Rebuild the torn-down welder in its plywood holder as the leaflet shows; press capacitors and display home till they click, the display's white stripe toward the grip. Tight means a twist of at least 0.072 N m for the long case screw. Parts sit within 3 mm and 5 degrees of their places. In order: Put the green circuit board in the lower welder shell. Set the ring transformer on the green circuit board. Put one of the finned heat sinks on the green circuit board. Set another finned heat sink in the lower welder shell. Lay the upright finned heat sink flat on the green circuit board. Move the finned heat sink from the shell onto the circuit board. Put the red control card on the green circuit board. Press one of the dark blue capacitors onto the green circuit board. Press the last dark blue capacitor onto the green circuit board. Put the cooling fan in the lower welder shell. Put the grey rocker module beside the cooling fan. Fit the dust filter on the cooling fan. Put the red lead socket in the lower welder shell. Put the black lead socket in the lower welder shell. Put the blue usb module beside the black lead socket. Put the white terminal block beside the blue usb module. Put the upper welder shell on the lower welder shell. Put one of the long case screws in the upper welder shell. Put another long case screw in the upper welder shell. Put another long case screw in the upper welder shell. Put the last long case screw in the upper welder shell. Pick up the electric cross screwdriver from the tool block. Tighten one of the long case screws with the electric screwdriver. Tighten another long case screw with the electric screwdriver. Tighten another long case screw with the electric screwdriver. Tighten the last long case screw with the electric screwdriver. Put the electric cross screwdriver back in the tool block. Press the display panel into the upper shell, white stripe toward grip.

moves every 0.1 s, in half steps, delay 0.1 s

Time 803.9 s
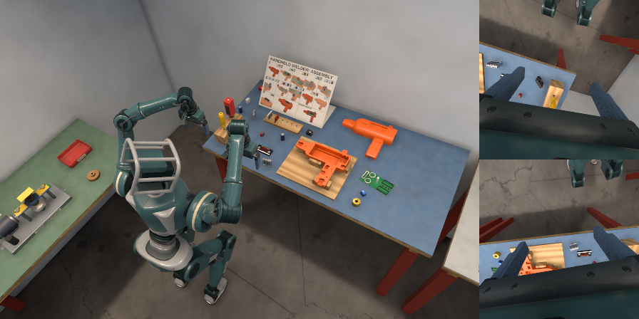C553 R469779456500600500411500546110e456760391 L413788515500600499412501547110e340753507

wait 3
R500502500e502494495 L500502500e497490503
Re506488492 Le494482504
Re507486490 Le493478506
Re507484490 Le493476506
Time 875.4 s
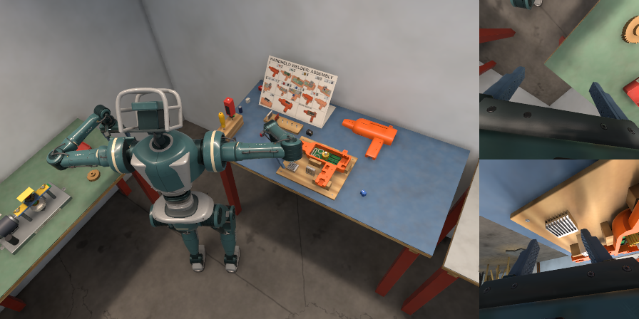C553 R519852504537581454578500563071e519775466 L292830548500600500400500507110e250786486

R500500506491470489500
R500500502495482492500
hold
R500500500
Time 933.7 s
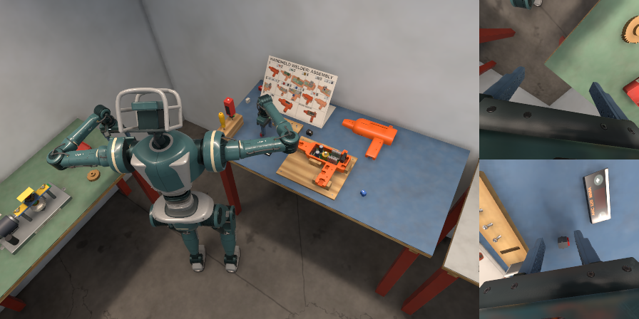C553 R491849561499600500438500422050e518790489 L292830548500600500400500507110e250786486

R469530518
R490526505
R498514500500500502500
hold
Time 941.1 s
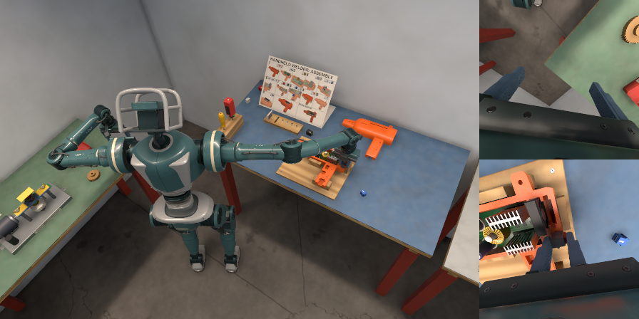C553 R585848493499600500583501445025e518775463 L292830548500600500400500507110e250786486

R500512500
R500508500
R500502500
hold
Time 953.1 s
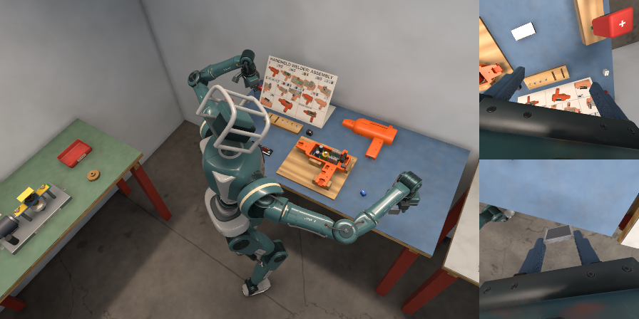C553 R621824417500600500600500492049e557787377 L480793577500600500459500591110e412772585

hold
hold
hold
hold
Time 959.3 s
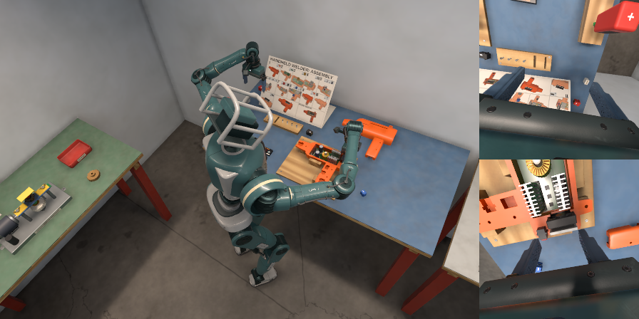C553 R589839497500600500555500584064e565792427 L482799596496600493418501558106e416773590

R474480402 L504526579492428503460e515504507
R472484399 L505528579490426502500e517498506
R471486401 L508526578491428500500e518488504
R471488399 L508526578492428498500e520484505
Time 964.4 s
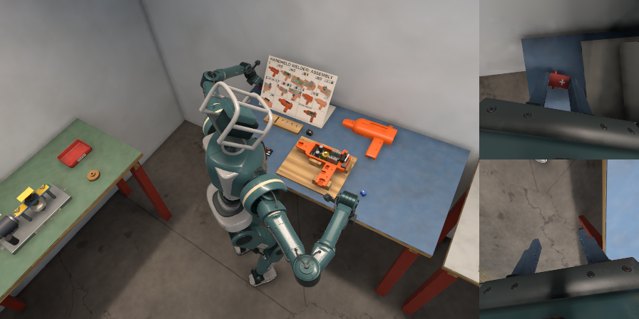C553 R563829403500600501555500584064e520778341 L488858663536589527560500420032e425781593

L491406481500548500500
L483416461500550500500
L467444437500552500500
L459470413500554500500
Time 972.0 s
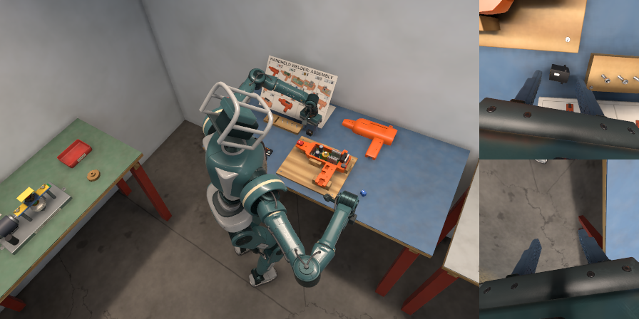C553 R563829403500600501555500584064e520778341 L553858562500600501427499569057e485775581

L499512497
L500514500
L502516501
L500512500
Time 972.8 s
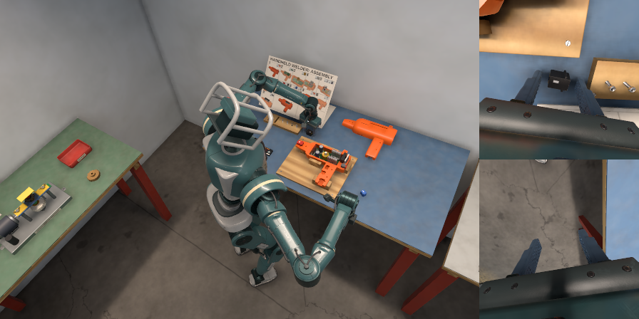C553 R563829403500600501555500584064e520778341 L552863561500600501427499569057e486777581

L502500501500500500460
L500498500498500499460
L498500499498500499464
L500500500500500500500
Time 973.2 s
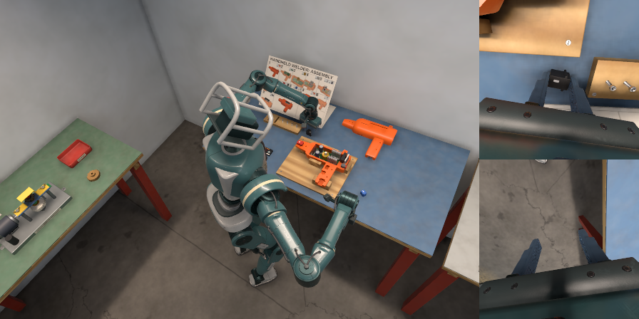C553 R563829403500600501555500584064e520778341 L552863561500600501427499569033e486777581

hold
hold
hold
L500486500e501484498
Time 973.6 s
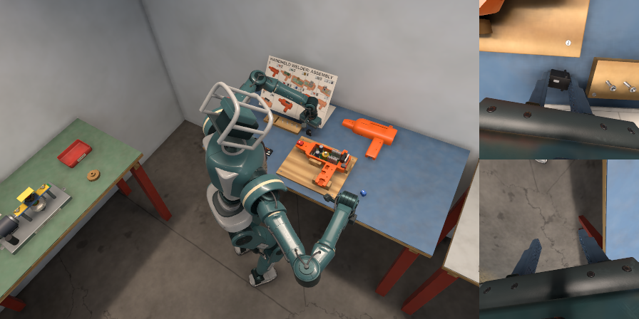C553 R563829403500600501555500584064e520778341 L552863561500600500427500569032e486777581

L500468500500502500500e495478502
L500440500500514500500e489468504
L499418497500526500500e484464506
L499410478500534500500e491462500
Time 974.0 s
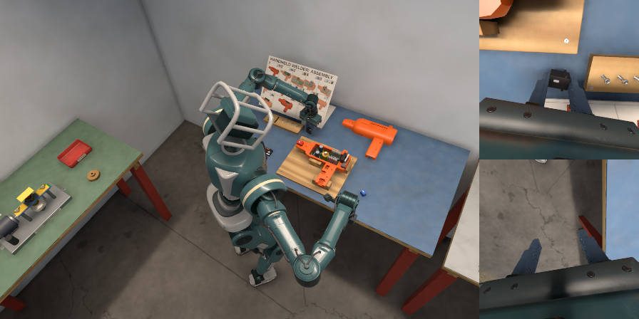C553 R563829403500600501555500584064e520778341 L552856562500600500430500572032e485773581

L500418456499538502500e502462492
L502440428501538503500
L503464407502538501500
L505484399500538500500
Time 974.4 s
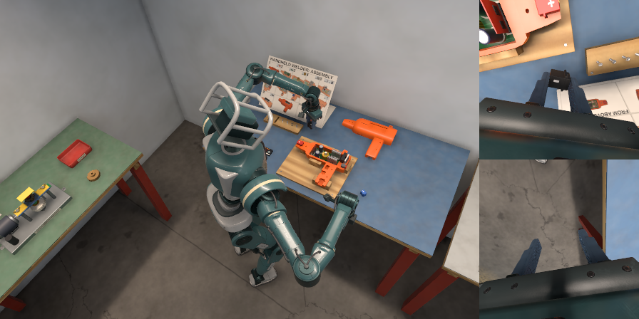C553 R563829403500600501555500584064e520778341 L553839552500600500452500588032e485765580

L504494396500538500500
L504500394500538500500
L504500396498538499500e545494455
L504498396497536501500e545492450
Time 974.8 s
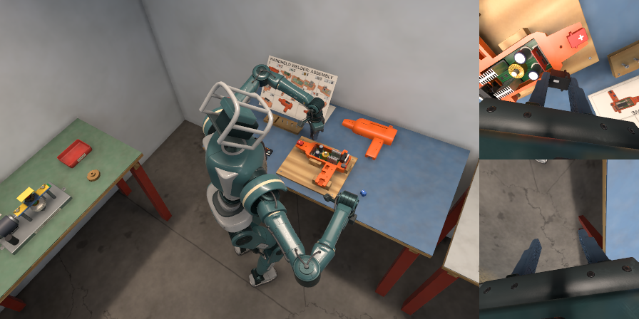C553 R563829403500600501555500584064e520778341 L554837530500600501479499598032e494764572

L504498394499538502500
L505498397500538500500
L504498396500538500500
L504498396500538500500
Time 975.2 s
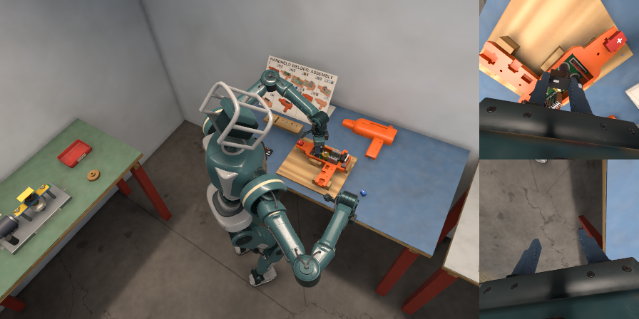C553 R563829403500600501555500584064e520778341 L554836510499600500504500600032e504763560

L504498394498538499500
L505504397498536499500
L505510403500536500500
L504526425501532498500e523512436
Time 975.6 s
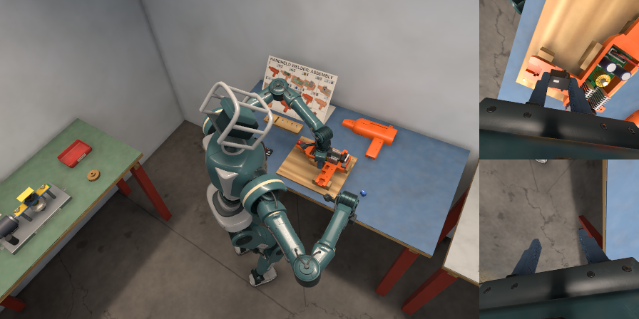C553 R563829403500600500555500584064e520778341 L555836484500600500535500594032e513765545

L501538450499526497500e516516457
L502540477498520499500e509524480
L501534494500514500500
L500520500500506500500
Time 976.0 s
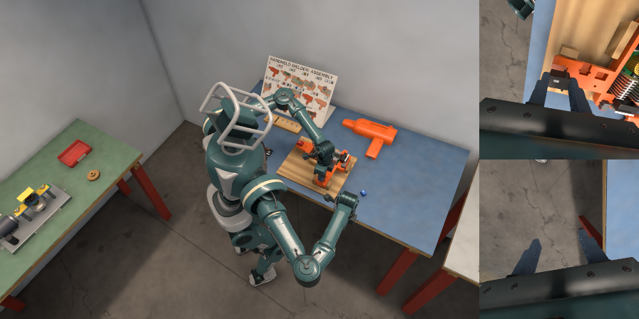C553 R563829403500600501555500584064e520778341 L556843472500600500553500585032e517769534

hold
hold
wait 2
L499502502
L499506502
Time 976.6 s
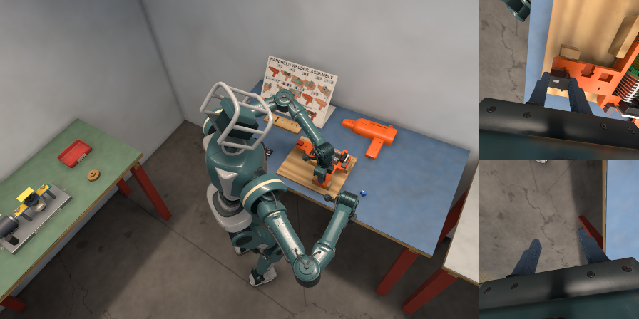C553 R563829403500600501555500584064e520778341 L556846472500600500555500583032e517771534

L500510500
L500510500
L500510500
L500510500
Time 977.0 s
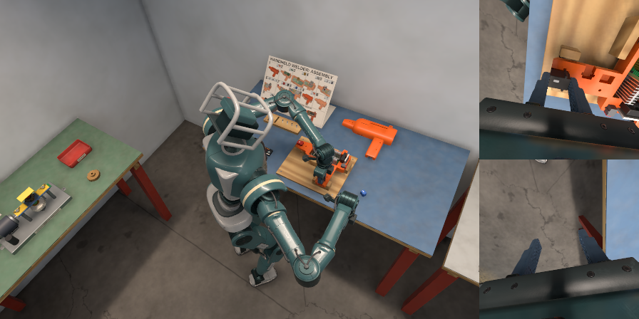C553 R563829403500600501555500584064e520778341 L556848473500600500555500583032e517772534

L500510500
L500510500
L500512500
L500512500
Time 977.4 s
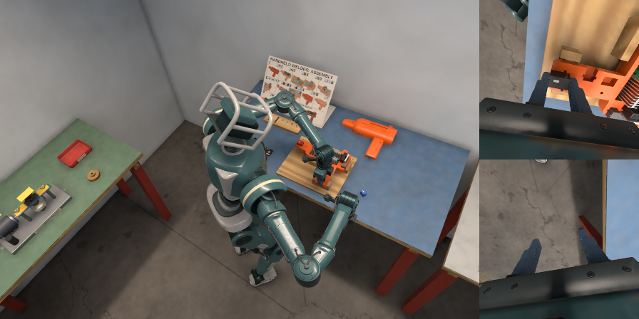C553 R563829403500600501555500584064e520778341 L555850472500600500555500583032e517773534

L500508500
hold
hold
R508504510500510500484 L500504500500500500515
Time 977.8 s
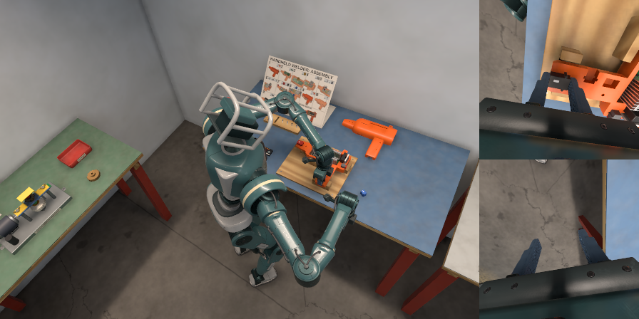C553 R563829403500600501555500584064e520778341 L555851472500600500555500583032e517774534

R518508524500522500500 L500502500
R532516541500542500500 L500490500
R543522555500558500500 L499474502500498500500
R551526567500570500500 L493462510500484500500
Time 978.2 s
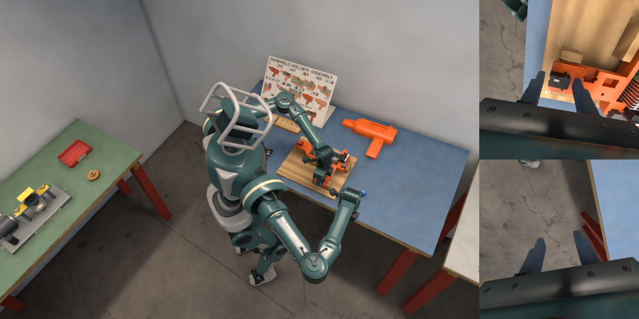C553 R568832409500600501572500569048e526780344 L555850472500600500555500583047e517773534

R554528573500576500500 L486458520500466500500
R554528573500576500500 L479466532500448500500
R555528572500576500500 L473476540500434500500
R557528572501576498500 L469484543500428500500
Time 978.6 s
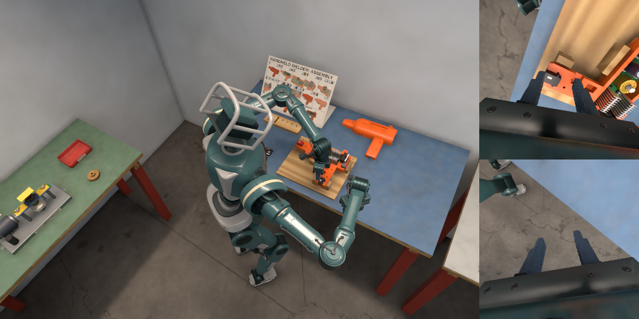C553 R578837423499600500596501528048e543788357 L553843477500600500534500594047e515768539

R556528574501578498500e553522572 L468490545499424502500e476470542
R554526573500576500500e546518572 L468492545499426502500
R556526574498578499500 L468490545500424500500
R555530572499576497500 L468494545500426500500
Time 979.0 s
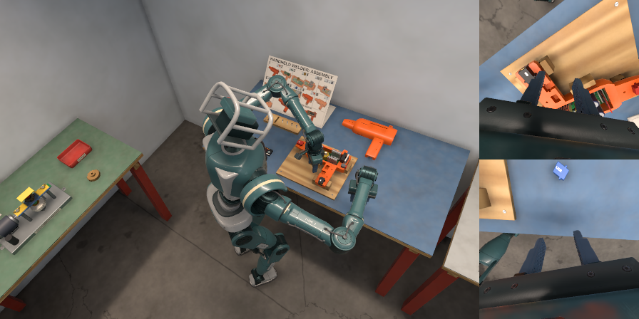C553 R590843439499600501596501471048e555794373 L546840486500600500480500598047e510761549

R556532570501576498500 L468494545500426500500
R550534563501572498500 L468492545500426500500
R543534555499564497500 L468492545499424502500
R526532534499548497500 L469494543499424502500
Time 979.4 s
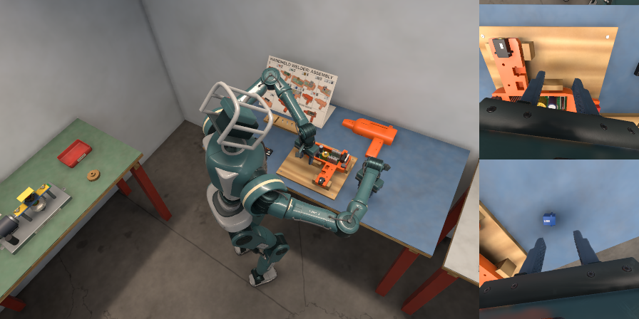C553 R602849454499600501566501425048e562798390 L539838496500600500432500573047e504757557

R510528511501530498500 L468494545500426500500e463476532
R503518499501514498500 L468492545500426500500e460472530
L469492543500426500500
R500500500500500500500 L468494545500424500500
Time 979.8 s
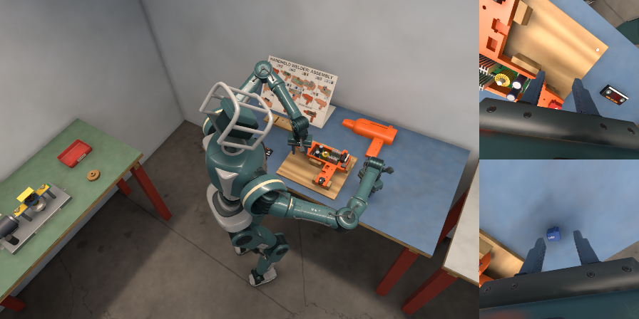C553 R605855458500600500545500411048e562801396 L532836507500600500402500519047e496752565

L468494545500424500500
L468492545499426502500
L468492545499426502500e455482526
L468494545500424500500
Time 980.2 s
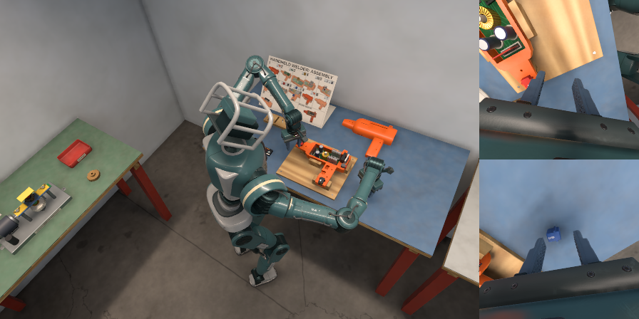C553 R605855458500600500545500411048e562801396 L526835515500600499404500471047e486749572

L469494543502426501500
L468492545501426503500
L468492545500424500500
L468492545500424500500e442514535
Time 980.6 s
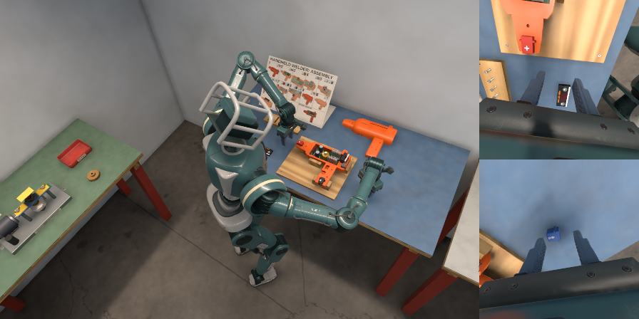C553 R605855458500600500545500411048e562801396 L519833526500600500440499420047e476746577

L469494543500426500500e443530538
L470494546500426500500e439532536
L471494544502428501500e441532532
L469492543501426503500e440536530
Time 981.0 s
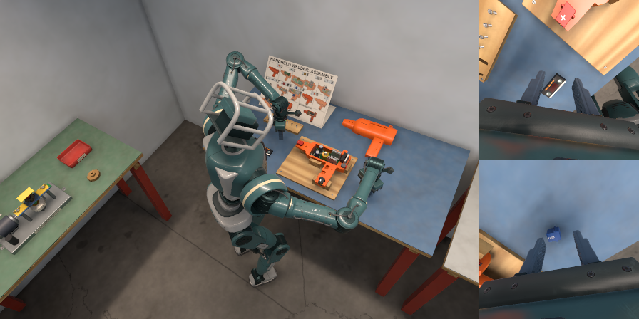C553 R605855458500600500545500411048e562801396 L513832535500600499485499401047e463750585

L468494545499424502500
L468494545500426500500e436534519
L468494545502426501500e434536518
L469494543500426500500
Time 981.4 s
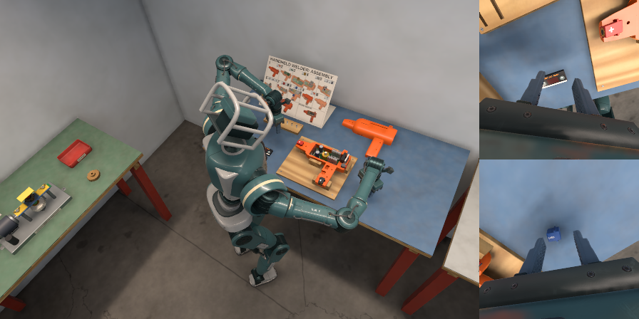C553 R605855458500600500545500411048e562801396 L505830546500600499546499411047e448758591

L471492544500428500500e437538508
L470492546502426501500
L470494546501424503500
L469494543499426502500
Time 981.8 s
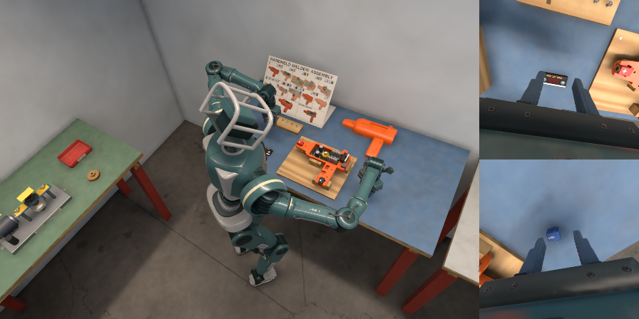C553 R605855458500600500545500411048e562801396 L498829556500600500586500449047e434766593

L468494545500426500500
L468494545500426500500
L471494544502428501500
L471494544502426501500
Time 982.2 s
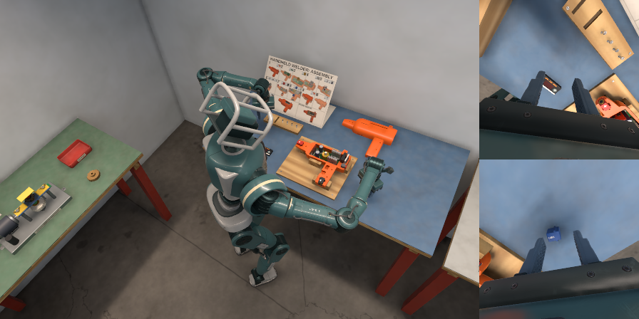C553 R605855458500600500545500411048e562801396 L492827565500600499600500502047e422774592

L470494546500424500500
L469496548499426502500
L469500543499428502500
L475508535500434500500
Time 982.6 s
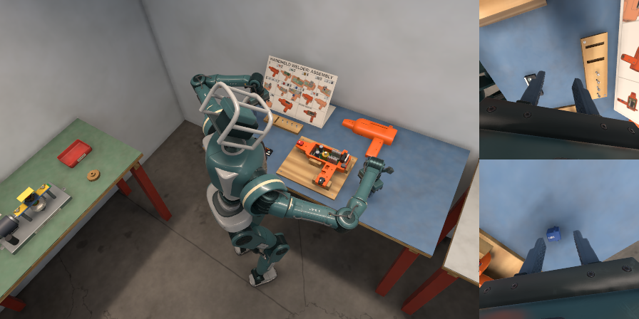C553 R605855458500600500545500411048e562801396 L485826575500600499584500554047e413781589

L484514526500444500500
L492516514499460502500
L498516505502474501500
L499510502502486501500
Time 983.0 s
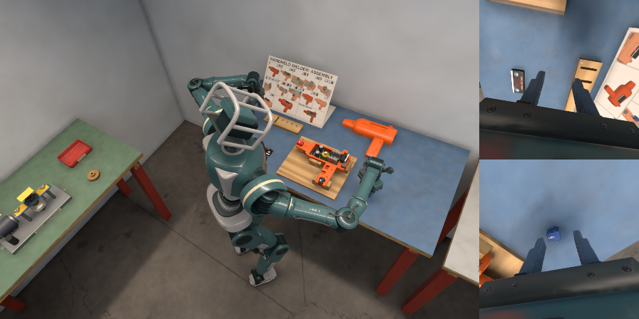C553 R605855458500600500545500411048e562801396 L482829580500600499558501581047e408785587

L500504500500496500500
L501500498
hold
R499500502
R498500505
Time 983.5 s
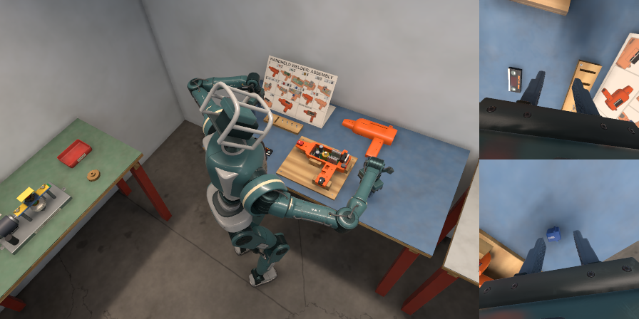C553 R605855458500600500545500411048e562801396 L482830580500600500555500583047e408785587

R496500509
R493500510500498500500
R493500510
R497500507500498500500
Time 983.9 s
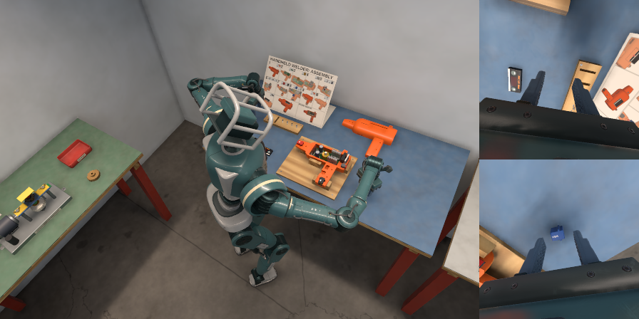C553 R604855460500600500546500411048e563801397 L482830580500600500555500583047e408785587

R499500502
hold
hold
hold
R500510500500502500500
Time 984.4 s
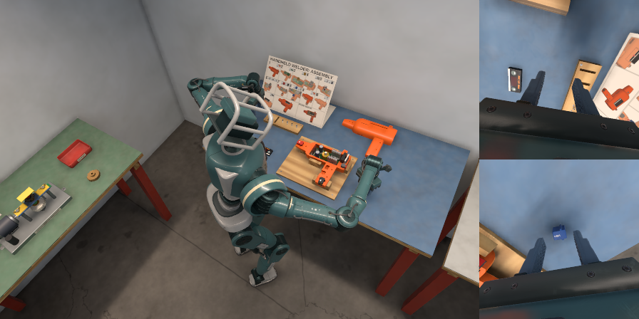C553 R604855460500600500546500411048e563801397 L482830580500600500555500583047e408785587

R500522500500504500500
R500524500
R500518500
R500516500
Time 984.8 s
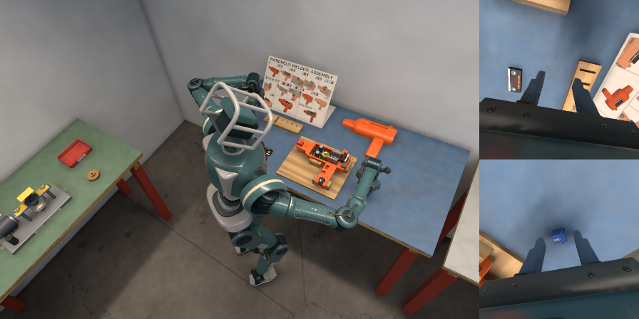C553 R604859460500600500545500411048e562803398 L482830580500600500555500583047e408785587

R500516500
R500510500
hold
hold
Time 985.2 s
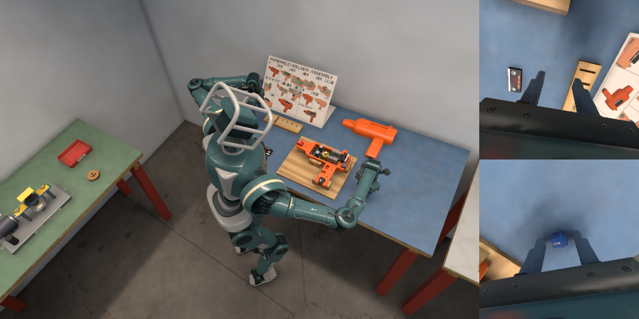C553 R604861460500600500545500411048e562804398 L482830580500600500555500583047e408785587

R500500500500500500460
R500500500500500500460
R500500500500500500460
R500500500500500500462
hold
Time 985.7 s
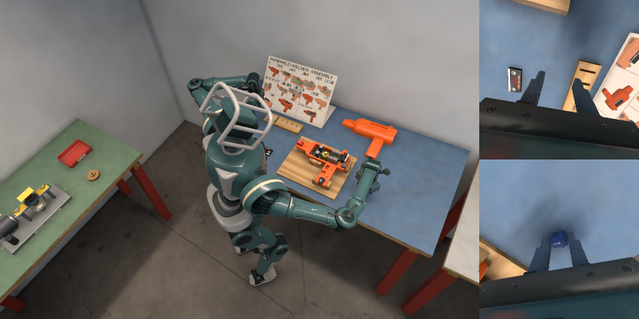C553 R604861460500600500545500411029e562804398 L482830580500600500555500583047e408785587

hold
hold
hold
R500486500
R495472502500498500500
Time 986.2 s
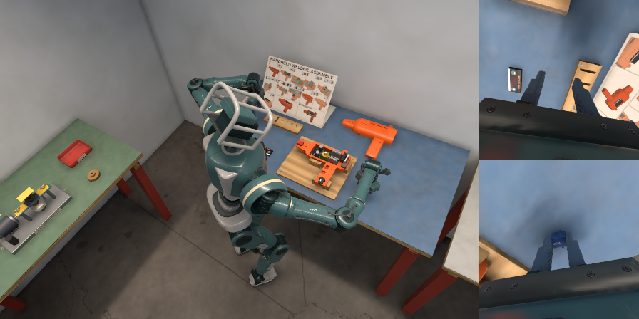C553 R604861460500600500545500411023e562804398 L482830580500600500555500583047e408785587

R476460513500492500500
R455454526500484500500
R437454537500480500500
R422456546500476500500
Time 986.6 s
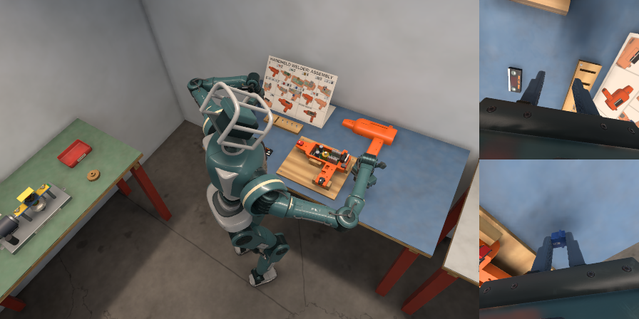C553 R597852464500600500552500415023e563801397 L482830580500600500555500583047e408785587

R416460549499476502500
R413460550499476502500
R416462549499476502500
R413464550501474503500
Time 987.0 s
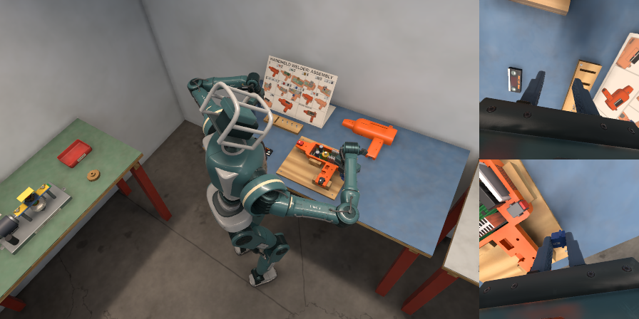C553 R579844474500600500566500425023e564800400 L482830580500600500555500583047e408785587

R416468549501474503500e508486541
R422476546500476500500e509472542
R440500534500482500500e506482531
R461524522500486500500
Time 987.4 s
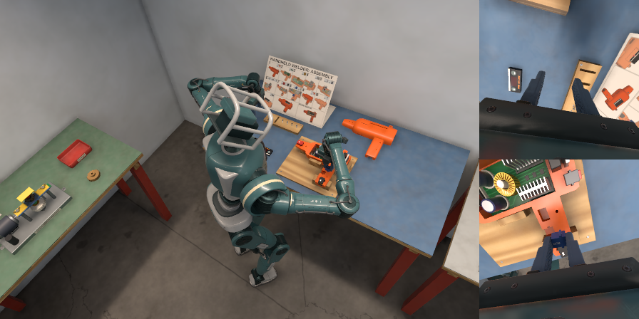C553 R562838484500600500579500438023e565796409 L482830580500600500555500583047e408785587

R482534511499488502500 L500500500
R494530504500490500500
R500520500
hold
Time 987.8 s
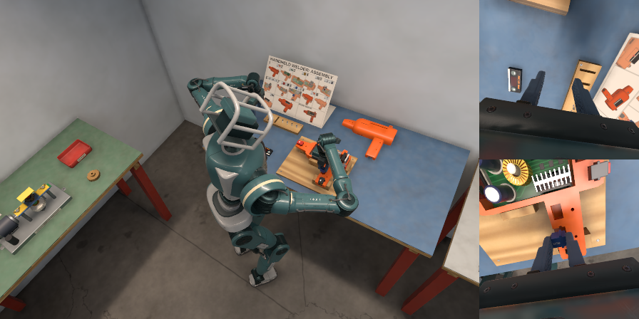C553 R558844486500600499583500444023e565798412 L482830580500600500555500583047e407785587

hold
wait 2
R500502500
R500506500
R500510500500498500500
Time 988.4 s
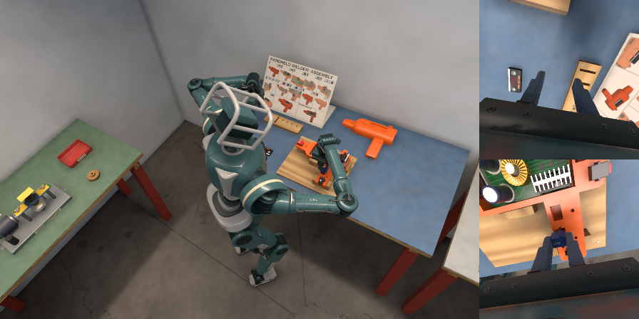C553 R558845486500600500583500445023e565798412 L482830580500600500555500583047e407785586

R500510500
R500512500
R500512500
R500510500
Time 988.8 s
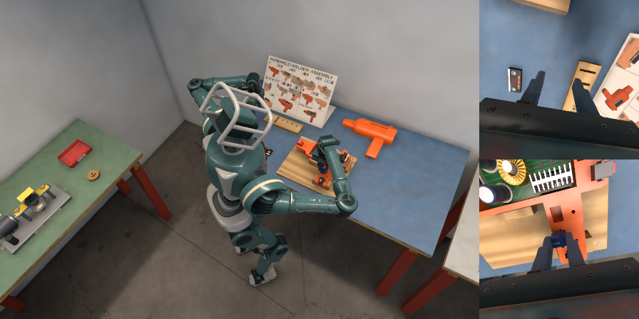C553 R558847486500600500584500445023e565799412 L482830580500600500555500583047e407785586

R500508500
R500510500
R500512500
hold
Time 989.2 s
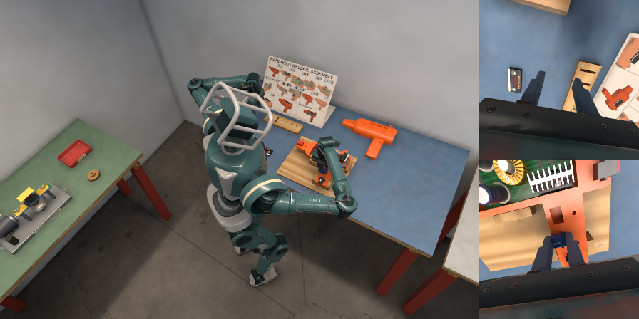C553 R558850486500600500584500445023e565800412 L482830580500600500555500583047e407785586

hold
R500502500499500502515 L497504512500510500493
R500500500 L495510526500522500500
R501490498 L488516550500540500500e484518491
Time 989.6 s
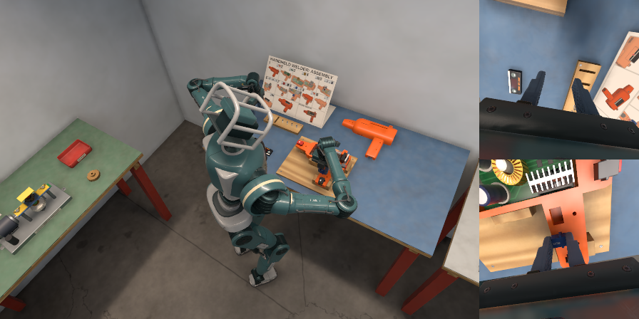C553 R559850486499600499584500445027e564801412 L481831581500600500559500580042e407785586

R501478489 L482522569500556500500e481520489
R503470464 L478528582500568500500e483514490
R503468435 L477532588502574501500e490508493
R504468414 L479530589503576499500e495508496
